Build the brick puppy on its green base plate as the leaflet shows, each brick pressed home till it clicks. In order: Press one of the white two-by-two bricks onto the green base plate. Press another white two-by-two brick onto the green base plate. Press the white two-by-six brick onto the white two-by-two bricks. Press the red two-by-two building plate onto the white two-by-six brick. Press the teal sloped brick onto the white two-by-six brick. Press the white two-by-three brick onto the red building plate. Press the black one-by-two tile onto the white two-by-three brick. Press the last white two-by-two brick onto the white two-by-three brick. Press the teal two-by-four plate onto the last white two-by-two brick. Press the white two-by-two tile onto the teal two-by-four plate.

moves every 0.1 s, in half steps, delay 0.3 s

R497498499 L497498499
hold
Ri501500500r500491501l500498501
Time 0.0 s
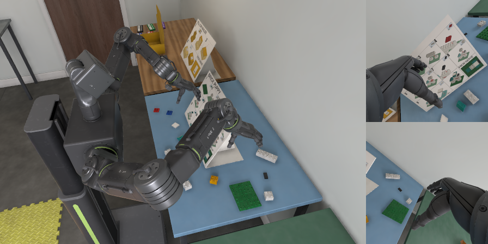C542 R542673412500600500598500517081t513490603i518589604m503590605r489590602l476588586e477635344 L495689498500600500402500483081t513510603i518411604m503410605r489410602l476412586e424637553

Rm501500500r500464495l502480506
Ri502500500m502500500r502446473l505455497
Rr502456456l506448474
Rr502478462l504466460
hold
Rr500500495l500500487
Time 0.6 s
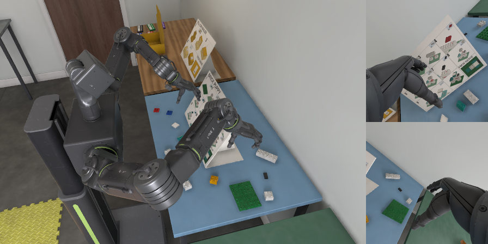C542 R542673411500600500598500517081t513490603i519589604m504590605r489555597l478567591e477635344 L495689498500600500402500483081t513510603i518411604m503410605r489410602l476412586e424637553

Ri500499500r500501496l500501495
R490510502500488500500t500506501i500491501m500494500
R478524505500472500500t500511501i500486501m500488500
R457552511500448500500t500512501i500486501m500488500r500500499
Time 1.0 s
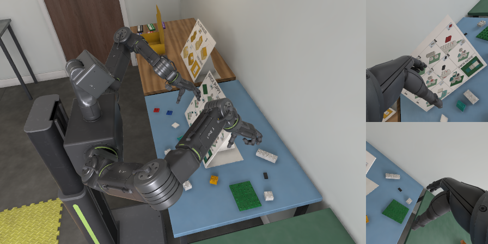C542 R542673411500600500598500517081t513489603i520589604m505590605r491533559l482533552e477635344 L495689498500600500402500483081t513510603i518411604m503410605r489410602l476412586e424637553

R434580518500424500500t500513500i500488500m500488500
R414602522500406500500t500511500i500496500m500489500e490568444
R403616526502398499500t500506500i500496500m500495500e492574447
R393626528503394501500t500502500i500500499e495574457
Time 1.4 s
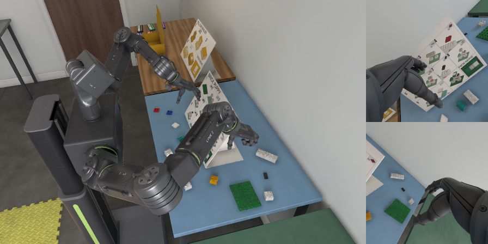C542 R540677412500600500596500529066t513499605i520576606m505579605r491534556l482533550e476638341 L495689498500600500402500483081t513510603i518411604m503410605r489410602l476412586e424637553

R388634532503392501500t500506500i500496500m500499500r500500499e502574467
R385638531503392501500t500502500i500499500m500498500 L498500501
R384640532503392501500t500506499i500497500m500496499
R384640532503392501500t500499500i500501500m500498500
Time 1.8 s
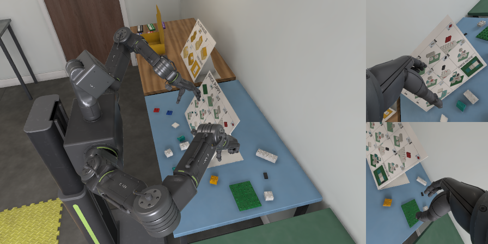C542 R526694416500600499568500573050t513508605i520570605m505571605r491534556l482533550e475648333 L495689498500600500402500483081t513510603i518411604m503410605r489410602l476412586e424637553

R384640534501394502500
R392634531501400502500i500501500e544568538
R405626528503412501500e543566543
R427608521503432501500t500499500e538556541
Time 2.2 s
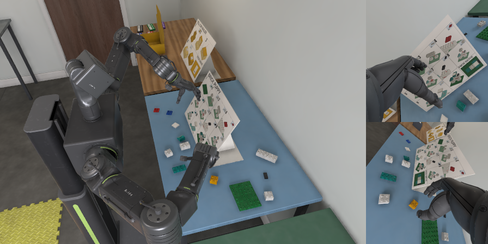C542 R508716421500600499516501599042t513513604i520567605m505568605r491534555l482533550e477660331 L495689498500600500402500483081t513510603i518411604m503410605r489410602l476412586e424637553

R451586513503456501500
R472558505
R486532502500490500500
hold
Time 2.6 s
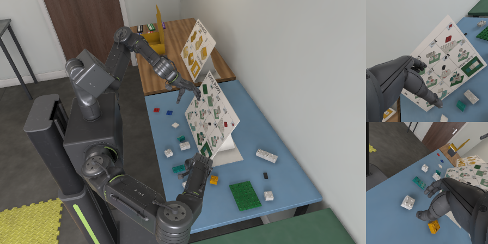C542 R494736426500600500467500594045t513511605i520568605m505568605r491534555l482533550e484670337 L495689498500600500402500483081t513510603i518411604m503410605r489410602l476412586e424637553

hold
hold
hold
hold
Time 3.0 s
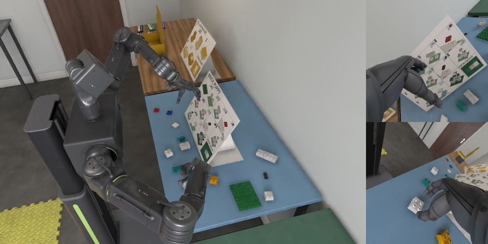C542 R490744427500600500458500591046t513510604i520568605m505568605r491534555l482533550e486674340 L495689498500600500402500483081t513510603i518411604m503410605r489410602l476412586e424637553

hold
R497498499
R497496499
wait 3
R497502499
R496516500
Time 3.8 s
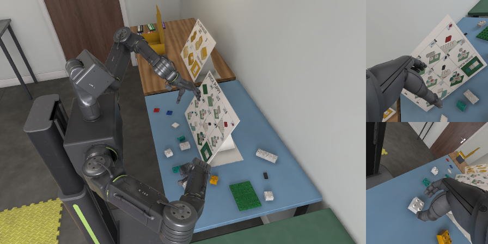C542 R490744427500600500458500591046t513510604i520568605m505568605r491534555l482533550e486674340 L495689498500600500402500483081t513510603i518411604m503410605r489410602l476412586e424637553

R495530498500498500500t500502500i500498500m500498500
R495536498t500505500
R495534498t500502500m500498500
R497526499t500505500i500495500m500495500
R497518499t500504500m500495500
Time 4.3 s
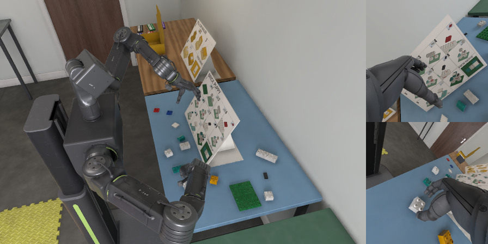C542 R490745427500600500457500590045t513510604i520568605m505568605r491534555l482533550e486675340 L495689498500600500402500483081t513510603i518411604m503410605r489410602l476412586e424637553

Rt500504500i500495500m500495500
Rt500504500i500495500m500495500
Rt500504500i500495500m500495500
Rt500504500i500495500m500495500
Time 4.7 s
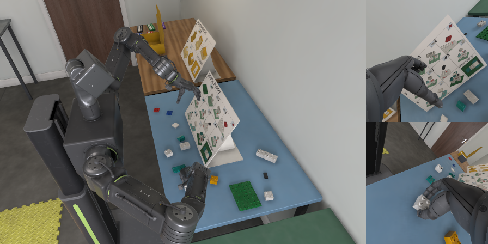C542 R490750426500600500457500590036t513515605i520564605m505563605r491534555l482533550e486678341 L495689498500600500402500483081t513510603i518411604m503410605r489410602l476412586e424637553

Rt500502500i500499500m500499500
R500496500500502500500t501513497i499495499m500494498r500500499l500500499
R509478496500512500500t502525492i499490497m500490495r500500497l500500498
R524456490500528500500t503530489i499486496m499486494l501500498e487470479
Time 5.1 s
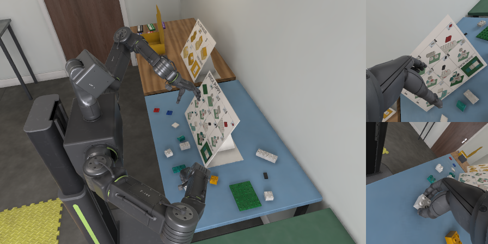C542 R490751426500600500457500590029t513517605i520559606m505559606r491534555l482533550e486678341 L495689498500600500402500483081t513510603i518411604m503410605r489410602l476412586e424637553

R553440481500554500500l501501498e477458464
R580436470500578500500t502529489i498484495m499485494r500500498l501501498e468454459
R605442462500596500500r500500498e466458460
R621450458502604499500r500500498l500500498e473460470
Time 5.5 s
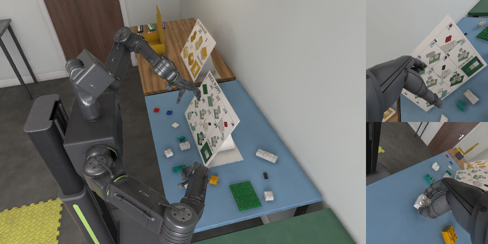C542 R492747426500600500465500594026t513520604i520559605m505558605r492534553l482533548e485676339 L495689498500600500402500483081t513510603i518411604m503410605r489410602l476412586e424637553

R631460456502608499500
R638468453501610497500r500500498l500500498
R644478450499610498500
R646486450499612498500
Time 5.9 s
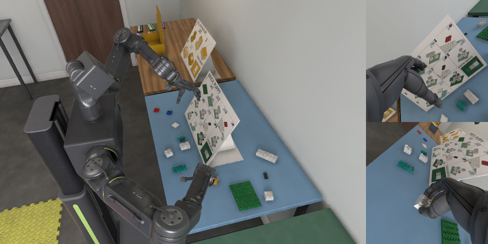C542 R508738420499600500515500599026t513520604i520559605m505558605r492534551l482534546e481670333 L495689498500600500402500483081t513510603i518411604m503410605r489410602l476412586e424638553

R646498450499610498500r500501498l500501498
R642512451500608496500e534512540
R625534456500596496500
R602550465498580496500
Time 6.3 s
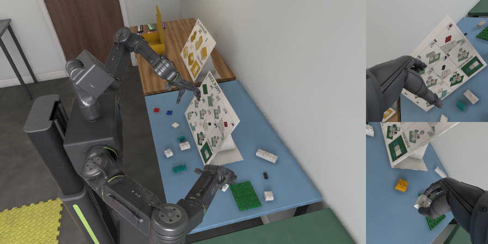C542 R531735412498600500568501573026t513520604i519559605m505558605r492534549l482534544e480667333 L495689498500600500402500483081t513510603i518411604m503410605r489410602l476412586e424637553

R568556477498554496500r500501500
R536554488498530496500
R513538495498514496500
hold
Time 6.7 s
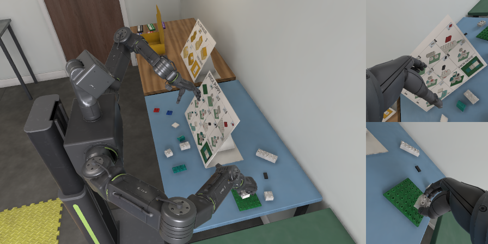C542 R550740406498600501595501531026t513520604i519559605m505558605r492534547l482535543e486669340 L495689498500600500402500483081t513510603i518411604m503410605r489410602l476412586e424637553

hold
hold
hold
hold
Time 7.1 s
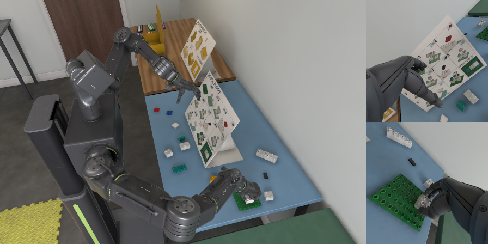C542 R553746405500600500597500522026t513520604i519558605m505558605r492535547l482535543e488674343 L495689498500600500402500483081t513510603i518411604m503410605r489410602l476412586e424637553

R497504499502498499500
R497506499503498501500
R497508499503498501500
R497510499
R497508499
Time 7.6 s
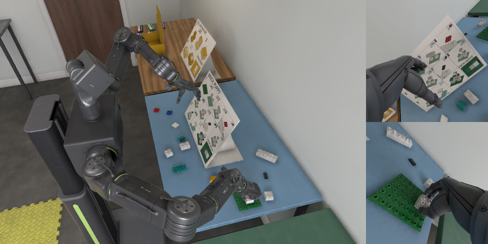C542 R553747405500600500597500523026t513520604i519558605m505558605r492535547l482535543e488674343 L495689498500600500402500483081t513510603i518411604m503410605r489410602l476412586e424637553

R498508501
R498508501
R498510501
R497516499
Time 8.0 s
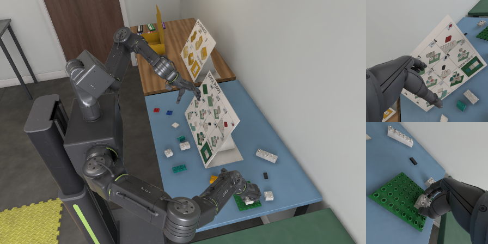C542 R553748405500600501597500523026t513520604i519558605m505558605r492535547l482535543e488675343 L495689498500600500402500483081t513510603i518411604m503410605r489410602l476412586e424637553

R497520499
R497520499
hold
hold
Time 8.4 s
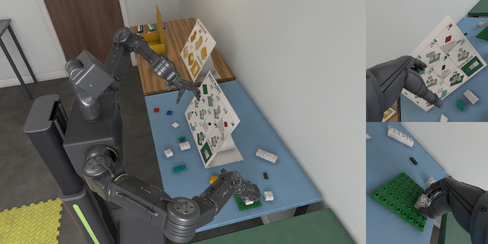C542 R553749405500600502597500523026t512520604i519558605m505558605r492535547l482535543e488675343 L495689498500600500402500483081t513510603i518411604m503410605r489410602l476412586e424637553

hold
R497506499t501515496i499492498m500493498
R497500499t501500500i500500501m500499500
R497498499t500499500i500501500m500501500
R497496499t500499500i500502500m500502500
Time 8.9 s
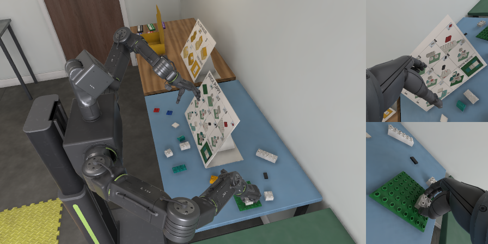C542 R553750405500600502597499523026t512520604i519558605m505558605r492535547l482535543e488676344 L495689498500600500402500483081t513510603i518411604m503410605r489410602l476412586e424637553

Rt500499500i500502500m500502500
R497490499t500498500i500503500m500503500
R497472499t500491500i500508500m500508500r500499503l500499503e502480499
R503450501500502500500t500492500m500508500
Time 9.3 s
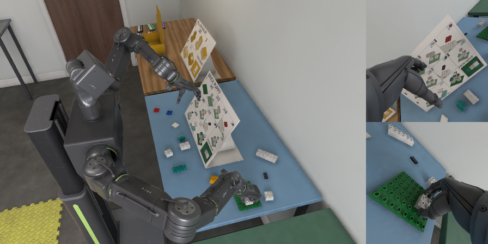C542 R553750405500600501597500523031t512517604i519560605m505560605r492535547l482535543e488676343 L495689498500600500402500483081t513510603i518411604m503410605r489410602l476412586e424637553

R526424507500508500500t500495500r500498504l500498505
R555414512500516500500m501502500r500499505l500500503
R586430519498522501500i501501500
R603460525497526499500l501500501
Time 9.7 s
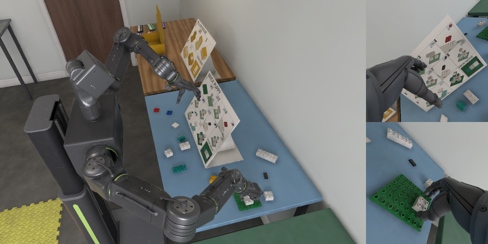C542 R554745405500600502597500523045t512510604i519567605m505568605r492534550l482534545e488673343 L495689498500600500402500483081t513510603i518411604m503410605r489410602l476412586e424637553

R599502525497526499500r500501502l501499502e545514600
R580534522497522499500
R553548513
R528548506l500500501
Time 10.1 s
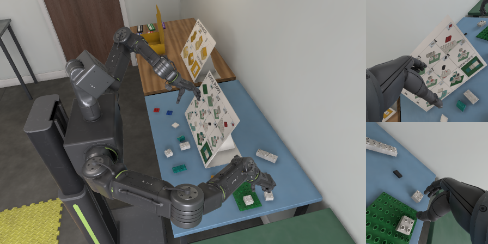C542 R567735408499600501599501512046t512510604i520569605m506569605r492533554l482534548e492670350 L495689498500600500402500482081t513510603i518411604m503410605r489410602l476412586e424637553

R511534500
hold
hold
hold
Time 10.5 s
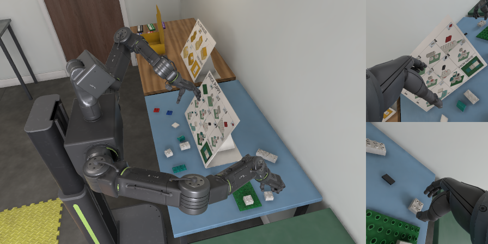C542 R576742410499600500600501504046t512510604i520569605m506569605r492534556l482533550e497674362 L495689498500600500402500483081t513510603i518411604m503410605r489410602l476412586e424637553

hold
hold
R497514499
R496528500500502500500t501502500i500498500m500498500
R496536500t501506500i499497500
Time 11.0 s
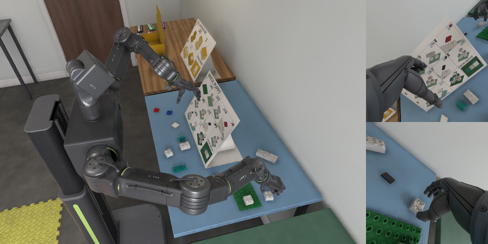C542 R576744410500600500600500504046t512510604i520569605m506569605r492534556l482533550e497675363 L495689498500600500402500483081t513510603i518411604m503410605r489410602l476412586e424637553

R497534499t500502500i500498500
R497526499t500505500i500495500m500495500
R497518499t500504500i500495500
Ri500495500m500495500
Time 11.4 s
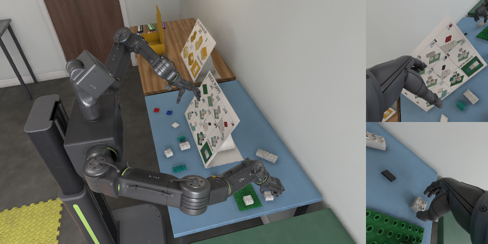C542 R576747410500600500600501503043t513511604i520567605m506567605r492534556l482533550e497677364 L495689498500600500402500483081t513510603i518411604m503410605r489410602l476412586e424637553

Rt500504500i500495500m500496500
Rt500504500i500495500m500496500
R497500499t500504500i500495500m500496500
Rt500499500i500499500m500496500
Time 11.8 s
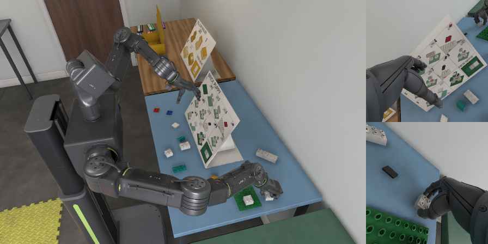C542 R576751410500600500600500503033t513516604i520562605m505562605r492534556l482533550e497680365 L495689498500600500402500483081t513510603i518411604m503410605r489410602l476412586e424637553

R497496499t501510498i499495499m500496499r500500499l500500499
R494476500502498499500t502522494i499490497m499492497r500500497l500500498
R484452504502496499500t503531489i498485496m499488495e498466484
R457428515500490500500i498485495l501500498e491450463
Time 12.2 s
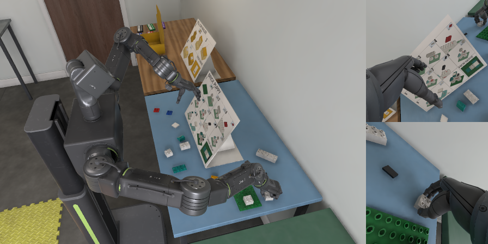C542 R576751410500600500600500503030t513517605i520559606m506559605r492534556l482533550e497680365 L495689498500600500402500483081t513510603i518411604m503410605r489410602l476412586e424637553

R423420529500482500500t503529489i498484495m500486495r500500498l501500498e483442448
R394438541500478500500r500500498e479450444
R377468548500474500500r500500498l500500498
R388508543501478502500
